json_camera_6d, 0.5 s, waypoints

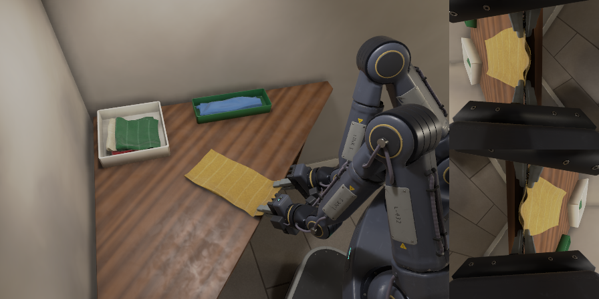R 171 116 1017, -71 20 68, -61 -66 -44, 2. L 114 183 960, -58 4 81, 49 82 31, 3. Base. Camera 889, 4 -62 -78
{"right": {"position": [0.171, 0.116, 1.017], "rotation": [-0.356, 0.725, -0.590, -0.608, -0.659, -0.443], "gripper": 0.002}, "left": {"position": [0.114, 0.183, 0.960], "rotation": [0.653, -0.578, 0.490, 0.489, 0.815, 0.311], "gripper": 0.003}, "base": [0.000, 0.000, 0.000]}

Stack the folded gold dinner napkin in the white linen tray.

{"right": {"position": [0.171, 0.116, 1.017], "rotation": [-0.356, 0.725, -0.589, -0.607, -0.659, -0.443], "gripper": 0.004}, "left": {"position": [0.114, 0.184, 0.961], "rotation": [0.653, -0.578, 0.490, 0.489, 0.815, 0.309], "gripper": 0.004}, "base": [0.000, 0.000, 0.000]}
